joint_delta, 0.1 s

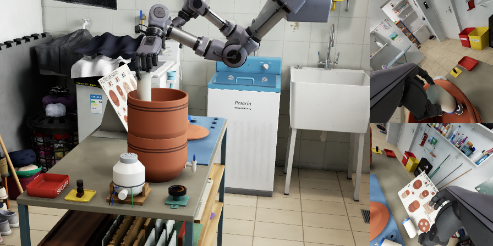R joints 18 26 112 37 -90 -6, 531 -350 385, 0 -1 -100, 94 34 -1, 67, tips 15 6 124, 24 87 126, 5 87 125, -11 40 66, -27 38 59. L joints 35 -10 79 -45 -102 65, 579 295 377, -1 -1 -100, -26 -96 1, 27, tips 15 -17 124, 23 -73 125, 5 -45 63, -12 -43 56, -28 -40 51. Torso joints 743. Base. Camera 344 2094 754, 5 -96 -29, -100 -5 2

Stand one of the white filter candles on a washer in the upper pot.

R500500500501500500499t500500500i500500500m500500500r500501500l500500500 L522502394491466680485t507461487i497537485m500500500r500500500l500500500
